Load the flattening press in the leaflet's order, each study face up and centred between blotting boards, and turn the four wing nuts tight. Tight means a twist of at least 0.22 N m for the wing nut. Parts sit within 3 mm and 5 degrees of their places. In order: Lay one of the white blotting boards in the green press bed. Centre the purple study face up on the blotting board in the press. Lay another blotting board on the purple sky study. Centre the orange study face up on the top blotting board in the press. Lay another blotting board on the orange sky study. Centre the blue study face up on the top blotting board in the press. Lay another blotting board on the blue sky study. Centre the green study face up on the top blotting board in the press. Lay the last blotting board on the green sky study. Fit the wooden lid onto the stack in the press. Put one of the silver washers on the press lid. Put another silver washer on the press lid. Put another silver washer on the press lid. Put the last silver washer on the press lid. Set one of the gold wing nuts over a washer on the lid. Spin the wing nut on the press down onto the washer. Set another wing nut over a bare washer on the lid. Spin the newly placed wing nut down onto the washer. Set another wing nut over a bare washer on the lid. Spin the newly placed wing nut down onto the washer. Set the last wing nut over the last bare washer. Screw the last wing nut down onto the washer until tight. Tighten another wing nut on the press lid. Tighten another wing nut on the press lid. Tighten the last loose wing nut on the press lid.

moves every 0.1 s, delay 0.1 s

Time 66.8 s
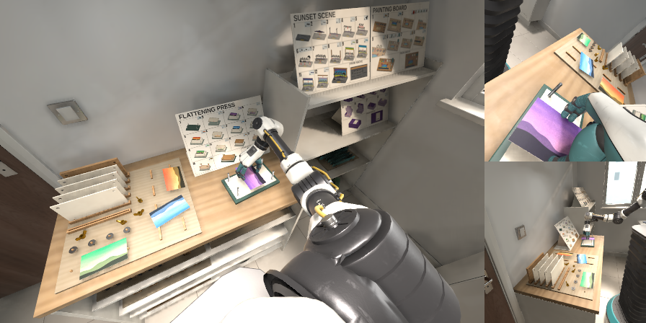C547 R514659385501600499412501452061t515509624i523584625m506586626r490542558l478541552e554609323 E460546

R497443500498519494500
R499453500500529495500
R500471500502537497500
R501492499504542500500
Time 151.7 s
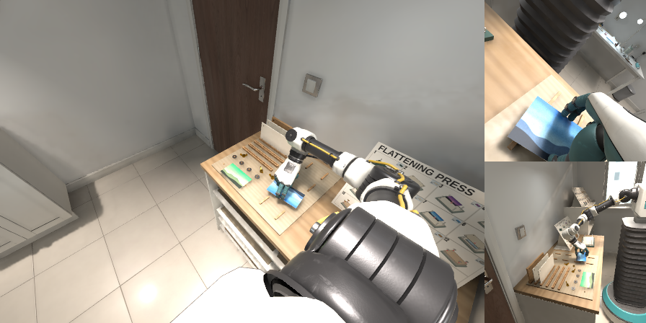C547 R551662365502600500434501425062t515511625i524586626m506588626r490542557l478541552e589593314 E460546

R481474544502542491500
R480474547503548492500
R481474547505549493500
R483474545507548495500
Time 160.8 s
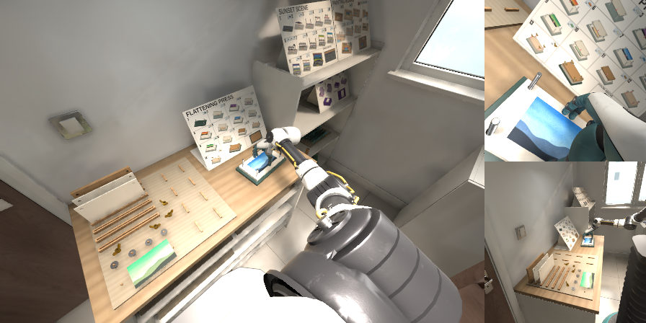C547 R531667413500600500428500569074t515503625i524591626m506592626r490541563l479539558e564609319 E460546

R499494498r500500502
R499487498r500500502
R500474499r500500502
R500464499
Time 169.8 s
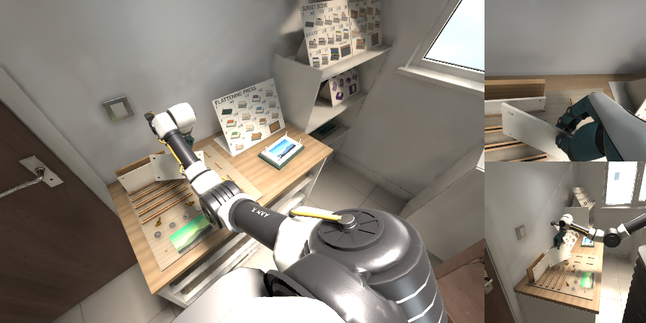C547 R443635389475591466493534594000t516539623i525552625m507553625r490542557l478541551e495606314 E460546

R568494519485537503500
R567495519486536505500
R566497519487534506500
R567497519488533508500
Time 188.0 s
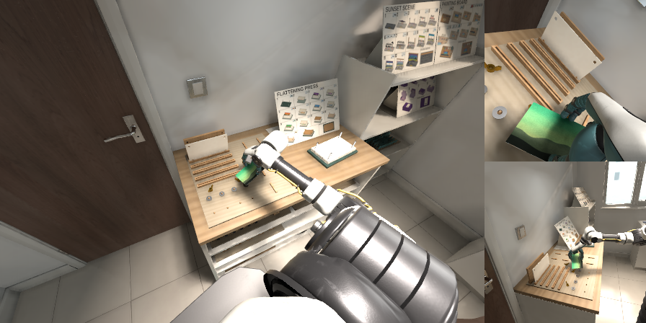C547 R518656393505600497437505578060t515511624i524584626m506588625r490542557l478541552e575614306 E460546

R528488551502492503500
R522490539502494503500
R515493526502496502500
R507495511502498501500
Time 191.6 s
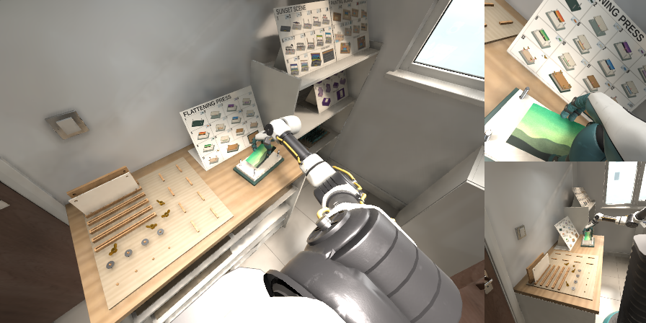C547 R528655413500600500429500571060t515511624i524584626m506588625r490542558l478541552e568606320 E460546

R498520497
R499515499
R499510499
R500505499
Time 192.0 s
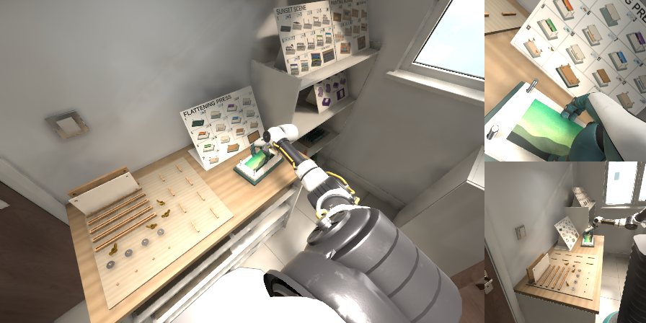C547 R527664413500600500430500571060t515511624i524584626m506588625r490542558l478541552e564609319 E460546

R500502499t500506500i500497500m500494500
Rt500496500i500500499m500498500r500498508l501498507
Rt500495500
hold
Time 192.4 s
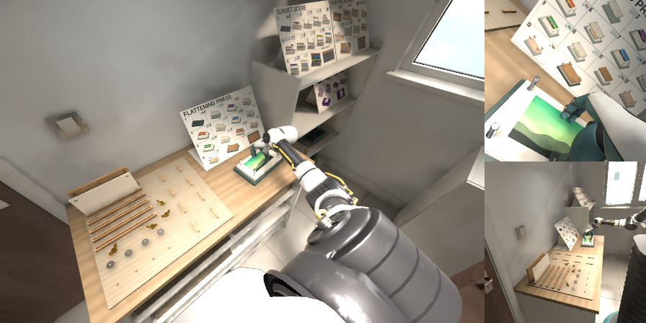C547 R528666413500600500430500571054t515513624i524582625m506583625r490541562l479540556e563610319 E460546

Ri500501500r500500502
Rl500500501
Rt500495500i500504500m500504500
Rt500494500i500505500m500506500
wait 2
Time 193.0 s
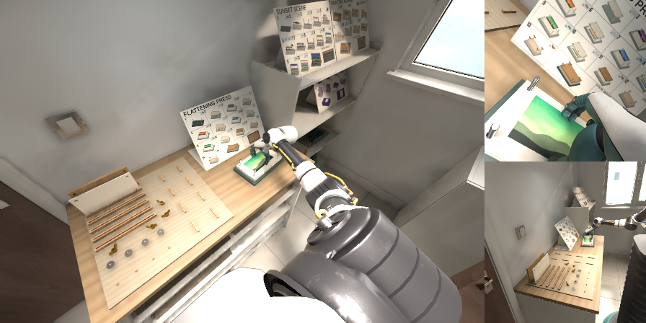C547 R528666413500600500430500571065t515506624i524587625m506587625r490540566l479539559e563610319 E460546

Rt500505500i500495500m500495500
R498495499500499500500i500496500m500498500
R497492500500498500500t500504500i500496500m500497500
R497493500500498500500t500503500i500498500m500498500
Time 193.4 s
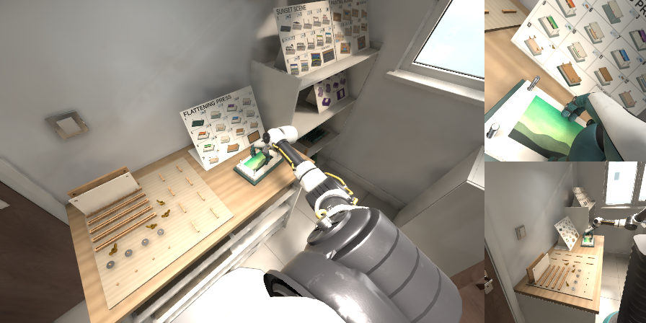C547 R528666413500600500430500571064t515507624i524586625m506586625r490540566l479539559e563610319 E460546

R497498500500498500500t500501500i500499500
R498503499
R499505499
R500504498
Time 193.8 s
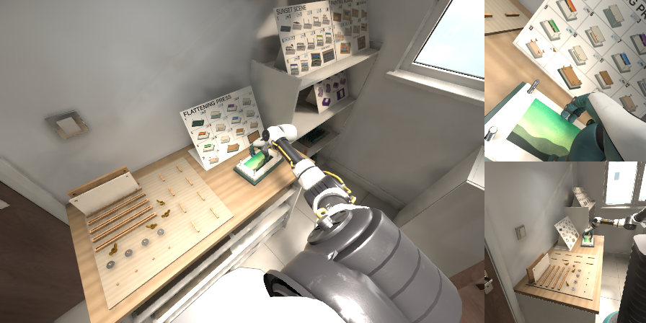C547 R526665413500600500428500569058t515510624i524583625m506584625r490540566l479539559e562609320 E460546

R500502499
R500501498
hold
Rm501500501
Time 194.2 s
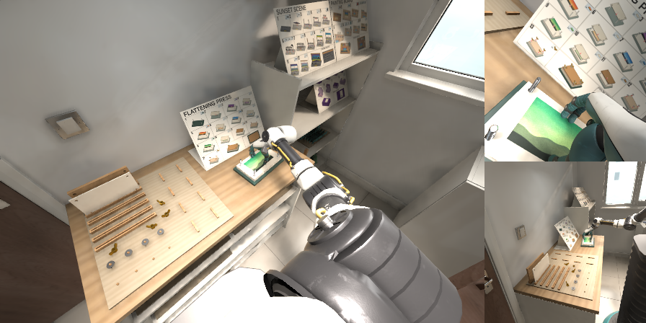C547 R526666413500600500427500569058t515510624i524583625m506584625r490540566l479539559e561610320 E460546

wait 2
R500500498
hold
R500499498
hold
R500498498
hold
R500497498
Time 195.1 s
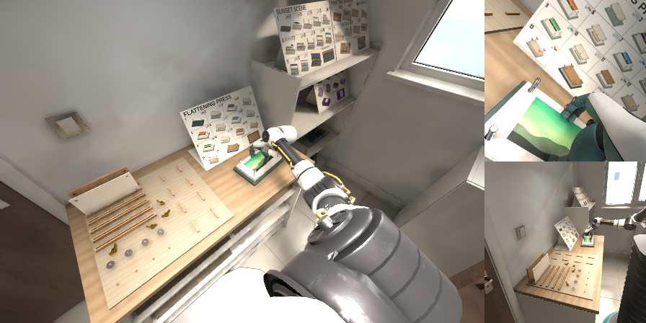C547 R526666413500600500428500569058t515510624i524583625m507584626r490540566l479539559e562610320 E460546

R499494499
R499492499m499500500
R499489499
R500489498
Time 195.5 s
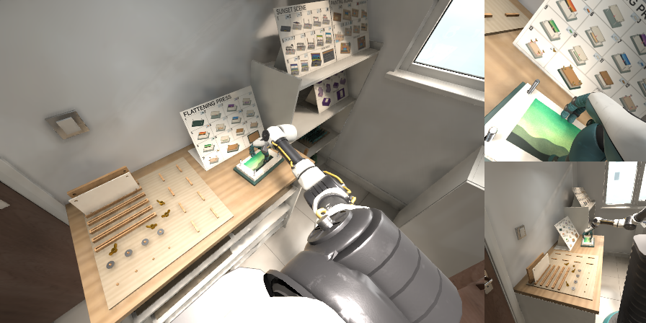C547 R526664413500600500428500569058t515510624i524583625m506584626r490540566l479539559e562609320 E460546

R500492498
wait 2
R500498499
hold
R500497499
R501497499
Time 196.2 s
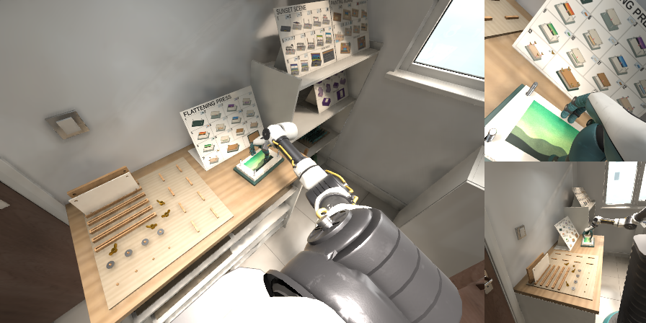C547 R526662413500600500428500569058t515510624i524583625m506584626r490540566l479539559e563609320 E460546

hold
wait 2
Rt500495500i500506500m500505499
hold
Rm500504500
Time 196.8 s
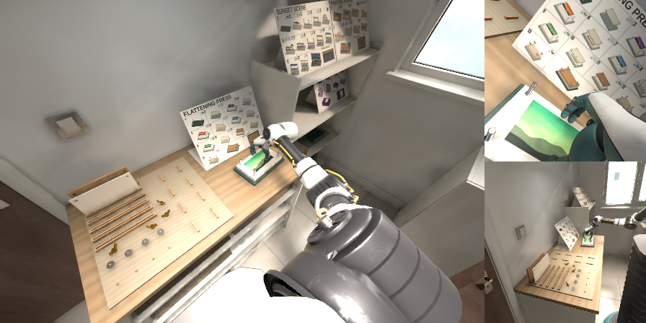C547 R527662413500600500428500569061t515509624i524585625m506585625r490540566l479539559e564608320 E460546

Rt500498500
R500495498
R500491498
R500488499
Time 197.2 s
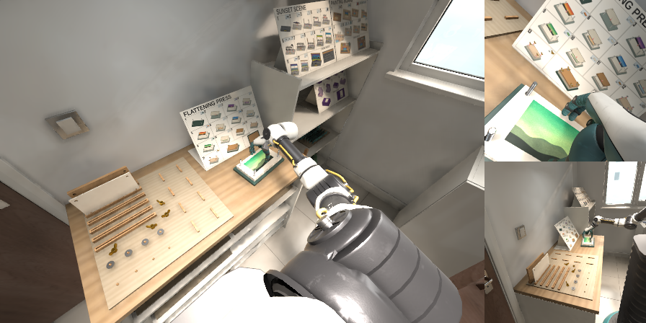C547 R527662413500600500428500569069t515505624i524589625m506589625r490540566l479539559e564608320 E460546

R499487499
R499488499
hold
R500497498
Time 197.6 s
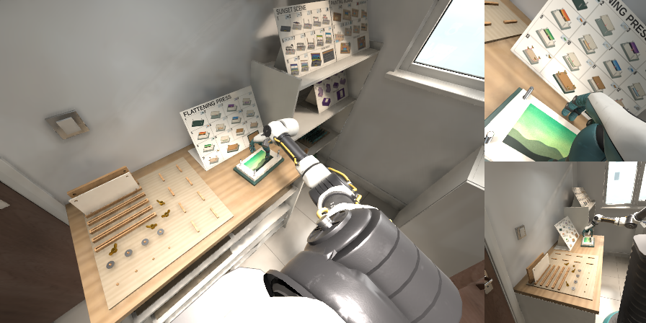C547 R527657413500600500428500569069t515505624i524589625m506589625r490540566l479539559e565607320 E460546

hold
hold
R502489500
R506482503
R512485506
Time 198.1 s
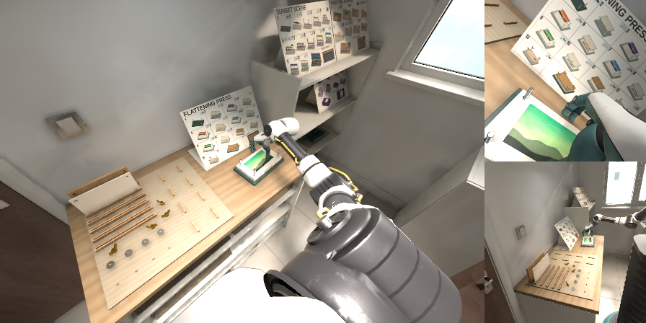C547 R527656413500600500428500569069t515505624i524589625m506589625r490540566l479539559e566606320 E460546

R517495508
R515506507
R510513505
R504511502
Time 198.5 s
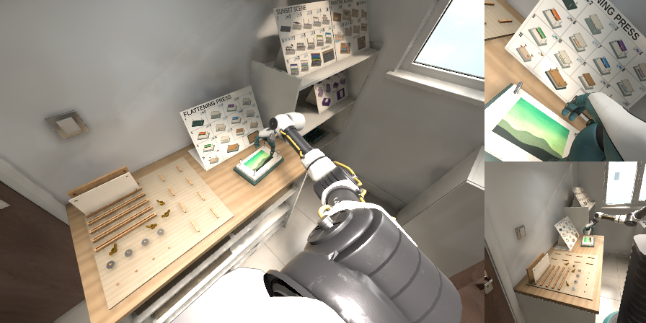C547 R533654417500600500428500569069t515505624i524589625m506589625r490540566l479539559e567603323 E460546

hold
hold
hold
R496501496
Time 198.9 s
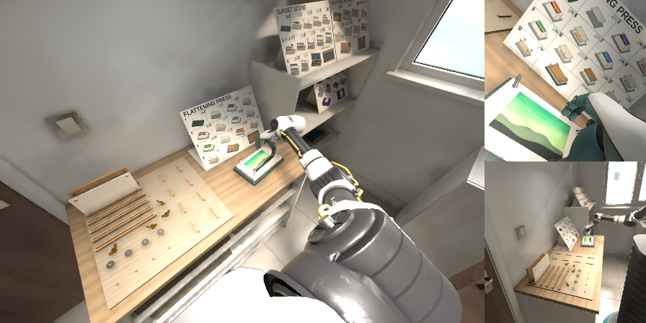C547 R534657417500600500427500569069t515505624i524589625m506589625r490540566l479539559e566604323 E460546

R491504493
R485508490
R482511489
R485513490
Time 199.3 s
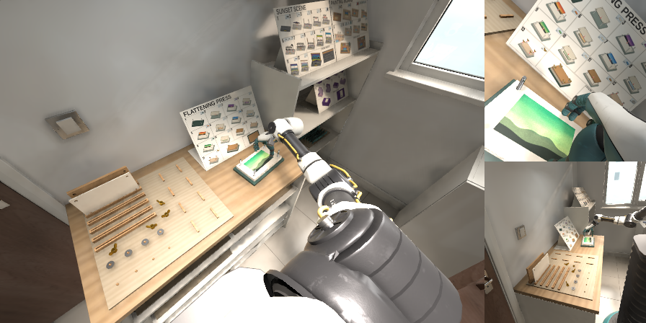C547 R531659415500600500428500569069t515505624i524589625m506589625r490540566l479539559e565606322 E460546

R490511493
R495510496
R499508498
R500505499
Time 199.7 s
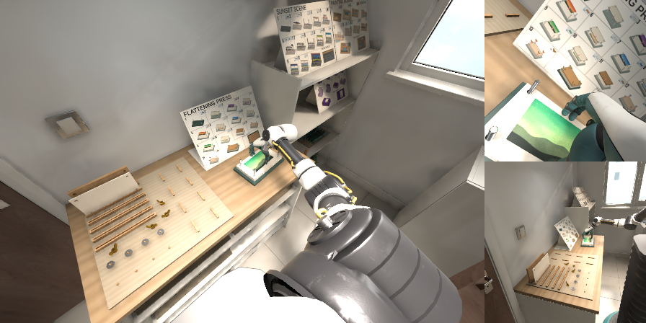C547 R527665413500600500428500569069t515505624i524589625m506589625r490540566l479539559e562609320 E460546

R500502499
hold
hold
Rt500505500i500494500m500495500
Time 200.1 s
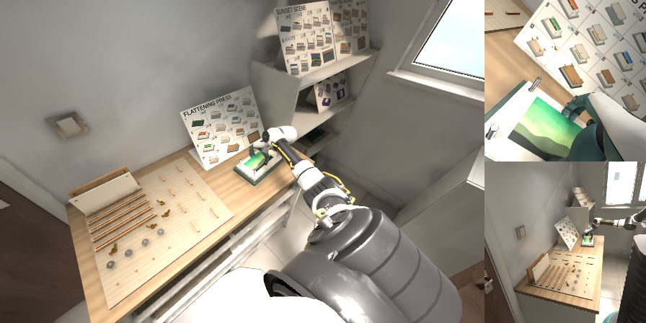C547 R527666413500600500427500569069t515505624i524589625m506589625r490540566l479539559e561610320 E460546

hold
hold
Rt500504500m500499500
Rt500507500i500498500m500498500r500500497l500500497
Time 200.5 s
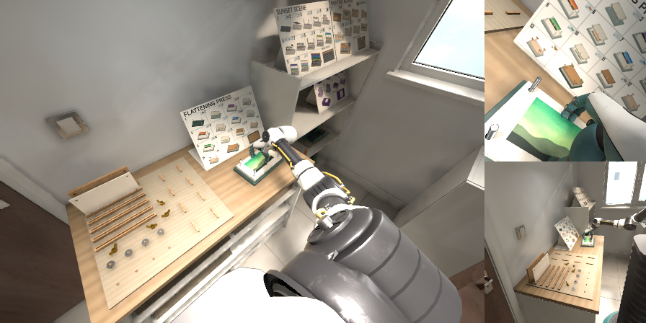C547 R527666413500600500427500569062t515507624i524584625m506586625r490540566l479539559e561610320 E460546

R500500498t501508500i500496500m500496500l501500497
R500499498r500500497
Rr500500497l501501498
R500498498l500500498
Rr500500497l500500498
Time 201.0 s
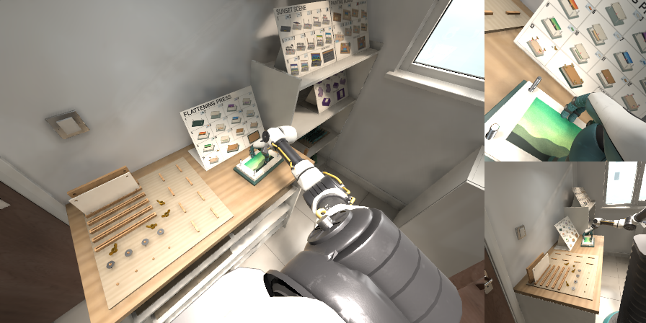C547 R527666413500600500427500569061t515508624i524583625m506586625r490540563l479539556e562610320 E460546

R500497499r500501497l500500498
R500496499
R499495499
R499494498r500501499l500501499
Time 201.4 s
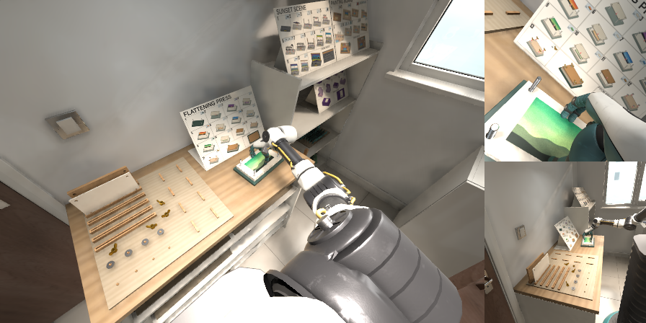C547 R527666413500600500428500569061t515508624i524583625m506586625r490541559l479540553e562610320 E460546

R499492498
R500490499
R500489499
hold
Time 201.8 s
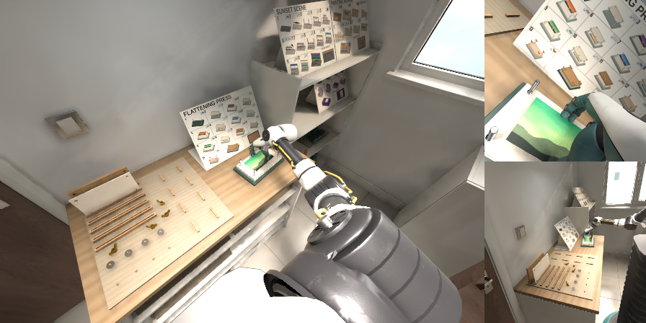C547 R526664413500600500428500569061t515508624i524583625m506586625r490542558l478541552e563609320 E460546

hold
R500498498
hold
hold
R500500499
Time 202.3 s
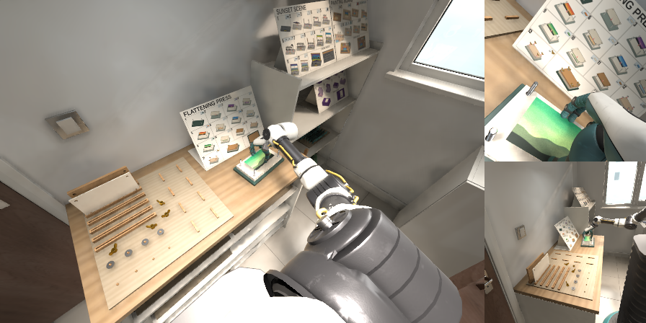C547 R527662413500600500428500569061t515508624i524583625m506586625r490542558l478541552e564609320 E460546

R501502500501501500500
R501504500501502500500
R501506499
R500505498
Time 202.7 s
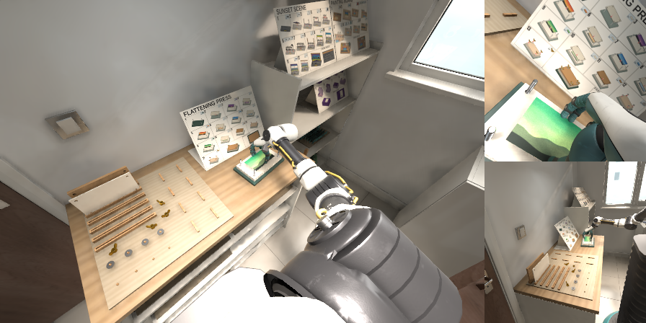C547 R527664413500600500429500570061t515508624i524583625m506586625r490542558l478541552e563609319 E460546

R500503499
hold
R499499499
R499498498
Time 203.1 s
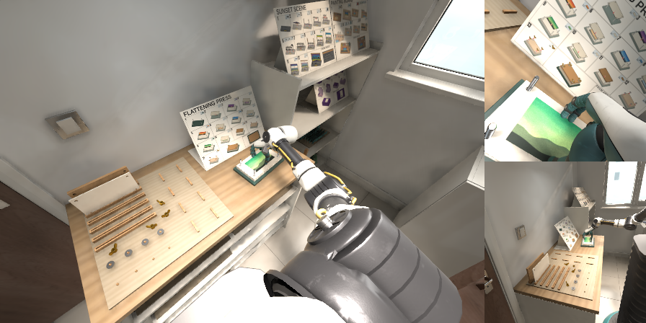C547 R527666413500600501429500570061t515508624i524583625m506586625r490542558l478541552e562610319 E460546

hold
hold
Rt500504500i499500500m500499500r500500501l500500501
Rt500498500i500505500m500503500r500498503l501499504
Rt500494500i500508500m500506500r500499506l501498504
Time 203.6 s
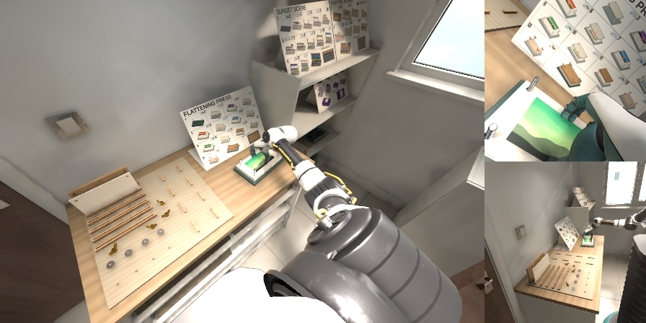C547 R527666413500600501429500570061t515508624i524584625m506586625r490542559l478541553e562610319 E460546

Rt500493500m500506500l500499505
Ri500504500r500500504l500500504
Rl500500502
Rr500500502
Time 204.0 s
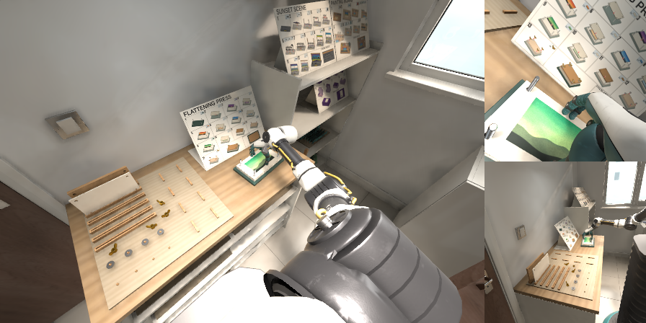C547 R527666413500600501429500570075t515502624i524592625m506592625r490540565l479539559e562610319 E460546

Rr500500501
R499494499
R499487499
R500474499
R500464498
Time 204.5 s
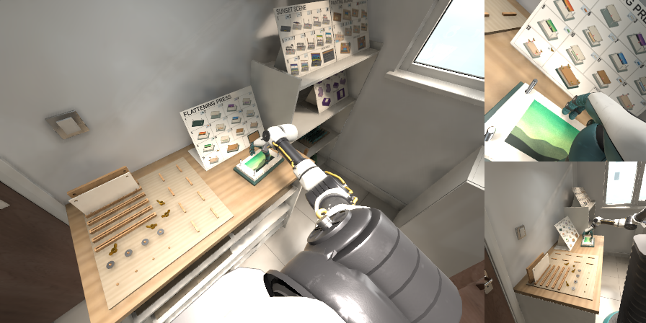C547 R527663413500600500429500570076t515501624i524592625m506592625r490540566l479539559e563609319 E460546

R500463498
R500470498
R500483499
R499493499
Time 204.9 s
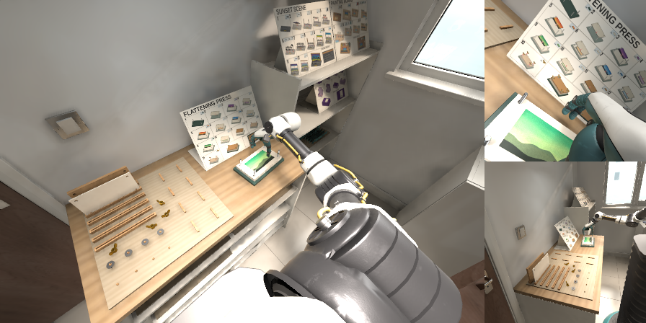C547 R527650413500600501429499570076t515501624i524592625m506592625r490540566l479539559e569605320 E460546

hold
hold
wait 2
R492496497500501500500t500512500i500488500m500488500
R481494494499501500500i500487500
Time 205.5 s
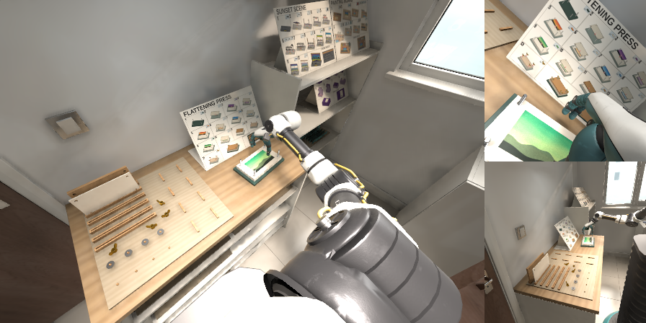C547 R527650413500600501429500570076t515501624i524592625m506592625r490540566l479539559e569604321 E460546

R465492491499502500500t500511500i500488500m500488500
R453491489499503500500t500510500i500488500m500488500
R443490488500504501500t500509500i500488500m500488500
R439489488500505501500t500509500i500488500m500487500
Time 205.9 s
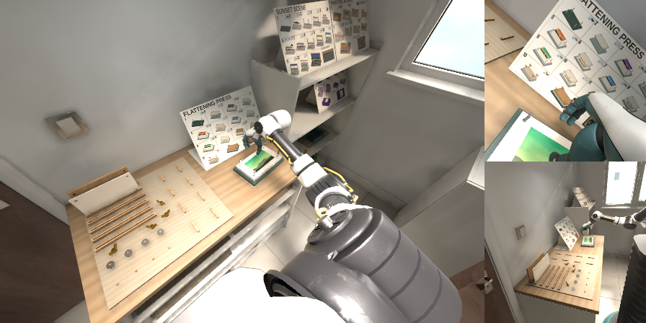C547 R515648410500600499431500572046t515515625i524576625m506576626r490540566l479539559e561609320 E460546

R438489487501506501500t500510500i500495500m500494500
R438489486501507500500t500510500i500495500m500495500
R438489485501507499500t501507498i499495499m500495498r500500499
R439490486501506499500t500504500i500498500m500498500r500500501
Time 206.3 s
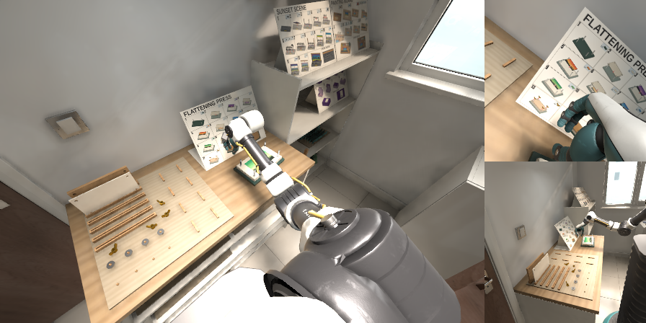C547 R493644406498600500436499577024t515526625i524565625m506565626r490540566l479539559e539617318 E460546

R438490487501506499500t501508498i499496499m500496499r500500499
R438491488501507498500t500500501i500501501m500501501r500500501
R437491490500507498500i500501500
R437493493499508499500
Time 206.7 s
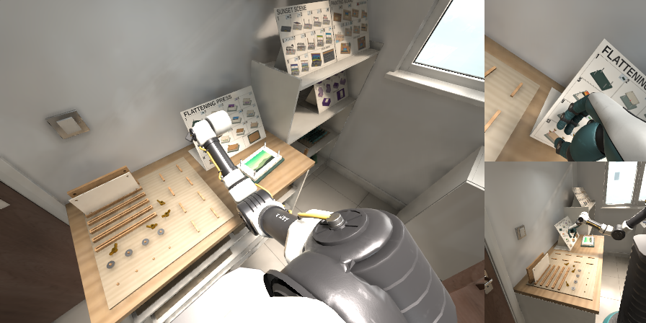C547 R465641401500600501445499583011t516534623i523561625m506561625r490540566l479539559e513617313 E460546

R441494496500508500500
R446495497500507500500
R459496498500505501500
R472496499501504501500
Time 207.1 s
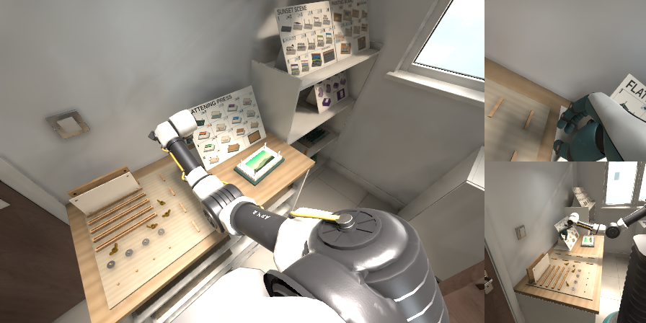C547 R443639400501600499453501588016t515531625i523562625m506563626r490540566l479539559e493606312 E460546

R487498499
hold
R501499498500500500500
hold
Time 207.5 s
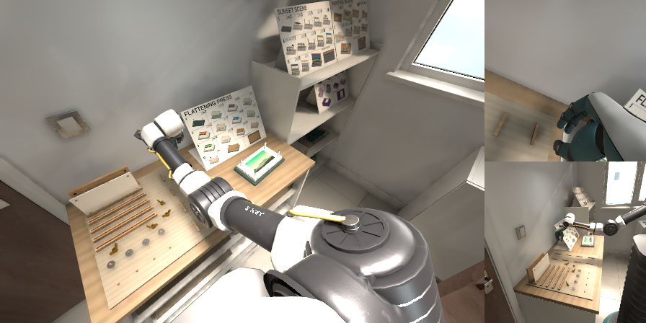C547 R433638400500600500457500590016t515531625i523562625m506563626r490540567l479539559e488601312 E460546

B500501501
B501507510
B503519527
B504532545
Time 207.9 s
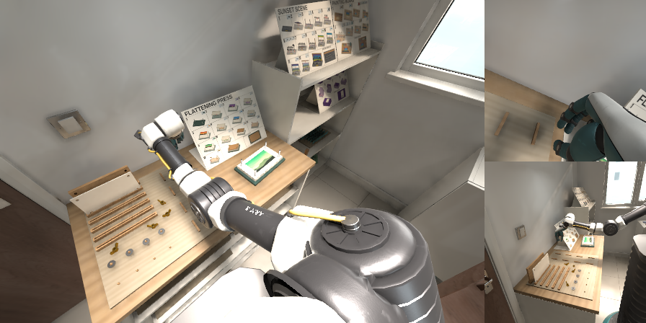C547 R433638399500600499457501590016t515531625i523562625m506563626r490540567l479539559e486601311 E460546

B504541558
B504545563
B505544561
B504536551
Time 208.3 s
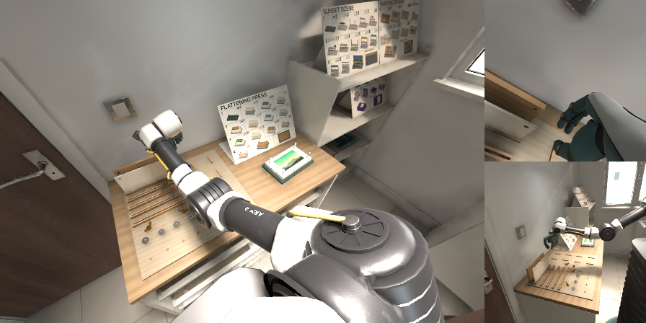C547 R432638398501600499457501590016t515531625i523562625m506563626r490540567l479539559e487601311 E460546

B503525536
B501511517
hold
hold
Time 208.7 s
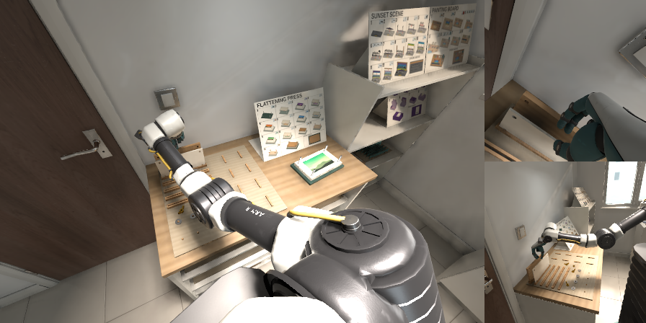C547 R435638400501600500457501590016t515531625i523562625m506563626r490540567l479539559e490601313 E460546

hold
hold
hold
hold
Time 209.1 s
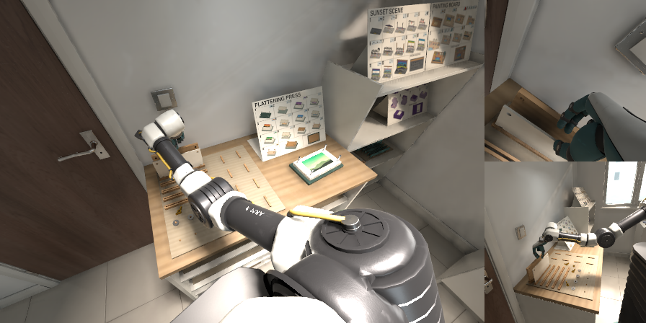C547 R433639399500600499457501590016t515531625i523562625m506563626r490540567l479539559e486601311 E460546

hold
hold
R503504499500501500500
R504510498
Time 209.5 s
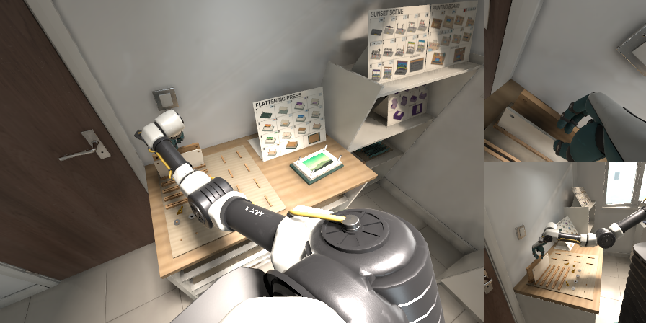C547 R433638400500600500457501590016t515531625i523562625m506563626r490540567l479539559e488601312 E460546

R504517497500501500500
R503520498501501501500
R501518498
R501513499t500506500i500496501m500494500
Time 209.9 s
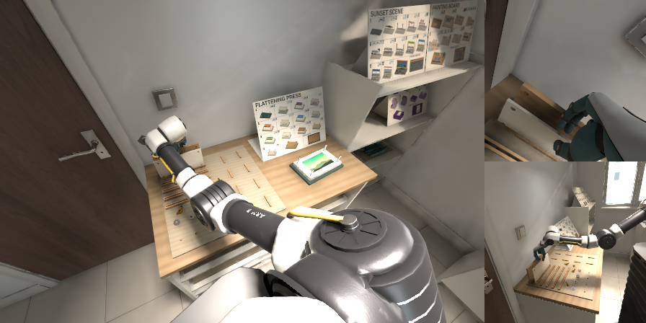C547 R435644399500600499458501591016t515531625i523562625m506563626r490540567l479539559e489603311 E460546

R500505500
R499501500t500506500i500495500m500494500
Rt500506499i500493499m500494499
Rt500505500i500493500m500494500
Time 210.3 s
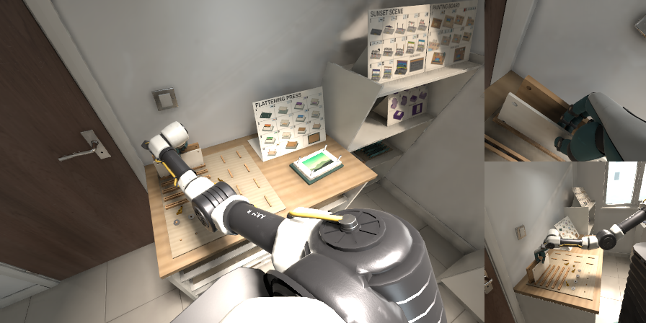C547 R435649400500600500459500591006t515537625i523558626m506557626r490540567l479539559e489604311 E460546

Rt499500500i500494500m500499500
Rt500507497i499498498m500497498r500500499
Rt502520492i498493496m499492495r500500497l500501498
R500498499t504530486i497489494m499488493l501500497
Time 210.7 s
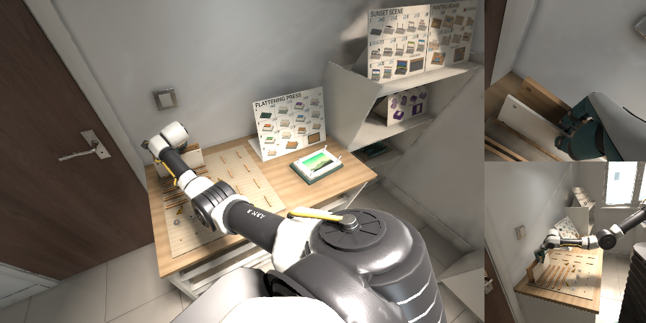C547 R434649400500600500459500591001t515537625i524553626m506554626r490540566l479539559e489604311 E460546

Rt504530485i497486493m499486492r500500497l501501497
R500494499r500500497l501501498
R500489498r500500497l500500498
R500482498r500500497l500500498
